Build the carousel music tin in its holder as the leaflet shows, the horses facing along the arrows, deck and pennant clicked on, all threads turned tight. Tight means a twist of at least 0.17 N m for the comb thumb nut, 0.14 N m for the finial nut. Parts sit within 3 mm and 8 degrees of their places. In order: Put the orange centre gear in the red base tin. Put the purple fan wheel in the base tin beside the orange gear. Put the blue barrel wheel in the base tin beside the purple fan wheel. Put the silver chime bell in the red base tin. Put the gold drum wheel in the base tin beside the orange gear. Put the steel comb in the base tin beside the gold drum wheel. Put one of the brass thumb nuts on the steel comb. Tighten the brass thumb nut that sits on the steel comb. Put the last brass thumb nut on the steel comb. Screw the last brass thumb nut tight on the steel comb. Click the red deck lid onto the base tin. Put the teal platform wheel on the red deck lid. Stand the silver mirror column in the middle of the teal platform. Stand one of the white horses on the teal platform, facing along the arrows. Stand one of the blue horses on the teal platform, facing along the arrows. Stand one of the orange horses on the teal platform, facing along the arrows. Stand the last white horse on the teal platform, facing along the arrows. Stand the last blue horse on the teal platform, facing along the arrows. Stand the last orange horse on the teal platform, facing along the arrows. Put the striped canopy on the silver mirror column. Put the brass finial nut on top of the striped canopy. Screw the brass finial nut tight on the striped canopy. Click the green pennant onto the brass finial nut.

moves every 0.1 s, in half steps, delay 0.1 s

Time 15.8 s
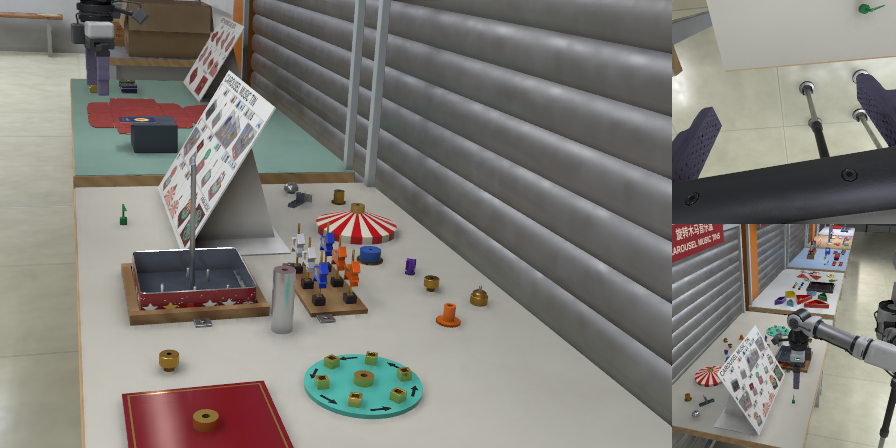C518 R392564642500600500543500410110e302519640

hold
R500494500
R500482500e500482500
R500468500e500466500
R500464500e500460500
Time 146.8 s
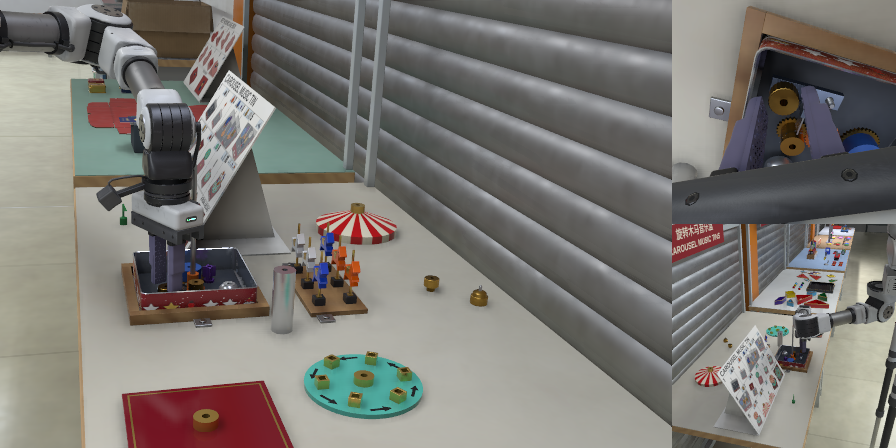C518 R450613519501600500427500568029e406533596

hold
R498504499
hold
hold
R501504498500506500500
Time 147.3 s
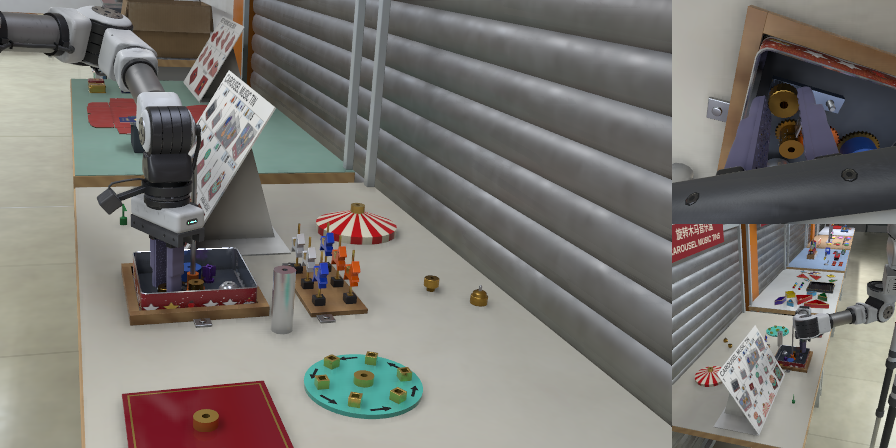C518 R450614519501600500426500567023e406534596

R501504498500532500500
R500504500500562500500
R500504500500590500500
R500504500500606500500
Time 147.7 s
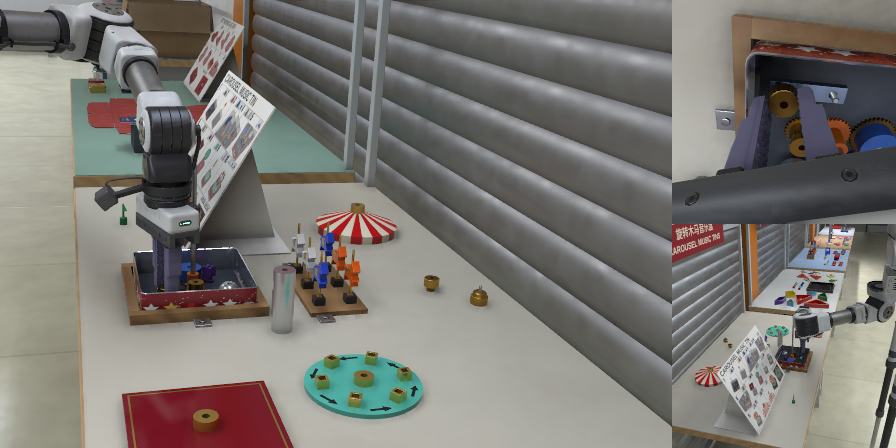C518 R450614519501600500447500585023e407533596

R500504500500614500500
R500504500500614500500
R500504500500614500500
R500504500500614500500
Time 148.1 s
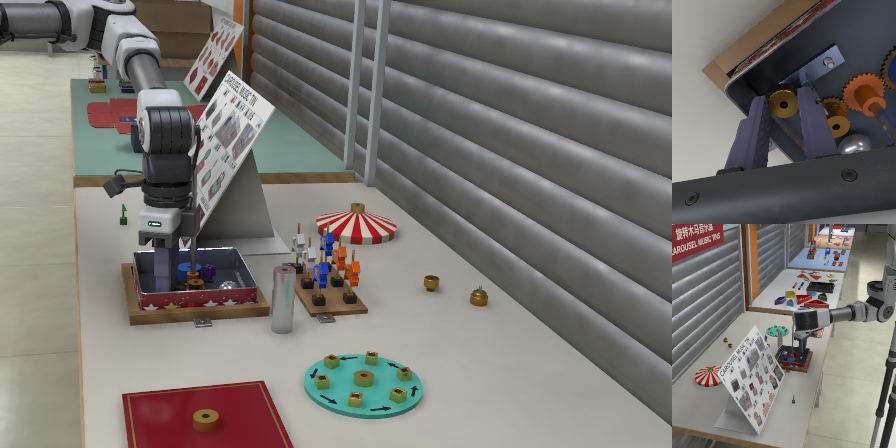C518 R450614519501600500519500598023e408527595

R500504500500616500500
R500504500502616501500
R500504500502614501500e509486492
R500504500500614500500
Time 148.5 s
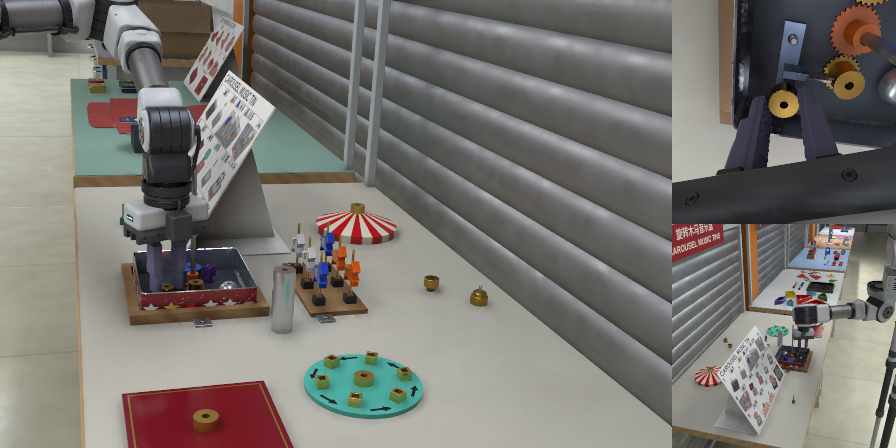C518 R450614519501600500583499556023e409523594

R499502502500614500500
R499502502500616500500
R499502502502614501500
R499502502502614501500
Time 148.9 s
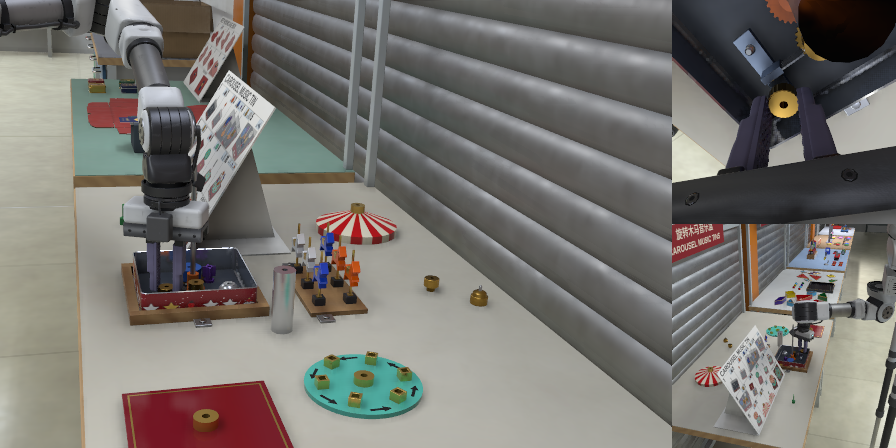C518 R450614519501600500598499481022e410520593

R499502502500614500500
R499502502500612500500
R500502500502612501500
R500502500502612501500
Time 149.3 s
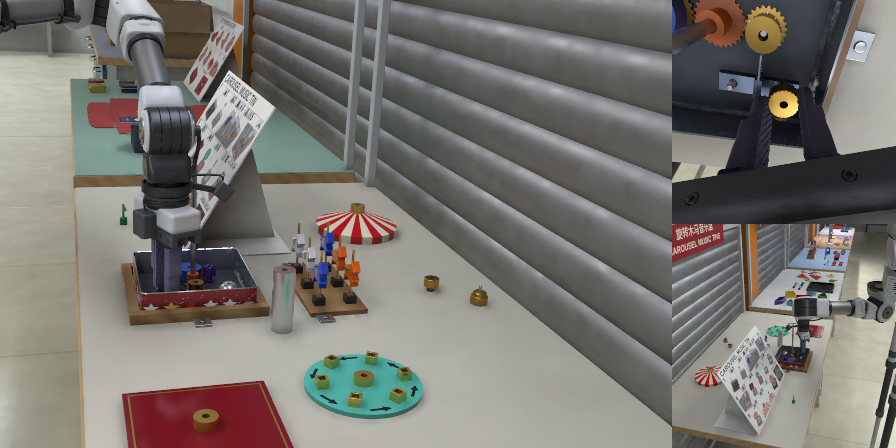C518 R450614519501600500557499418022e411516592

R502502501500612500500
R502502501500612500500
R502502501500612500500
R502502501500610500500
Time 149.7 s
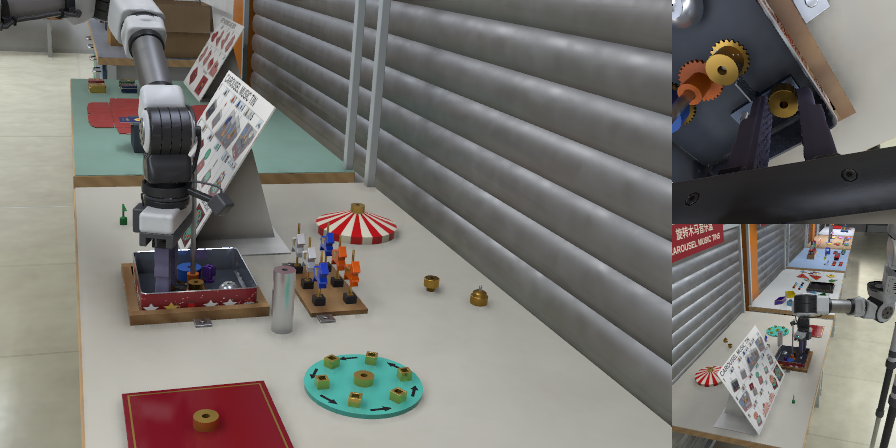C518 R450614519500600500483500401022e412514591

R500502500500600500500
R500502500500584500500
R500502500500552500500
hold
